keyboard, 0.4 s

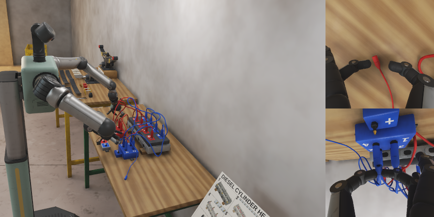R -197 911 1593, 80 54 27, -31 0 95, 6, tips 0 -14 128, 23 77 145, 0 10 131, -23 77 145. L -291 982 2137, 17 93 33, 87 2 -50, 31, tips 0 25 129, 23 -98 133, 0 -23 131, -23 -99 132. Base. Camera 1026, 3 38 92, 100 -9 0

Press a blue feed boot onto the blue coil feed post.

R> x6
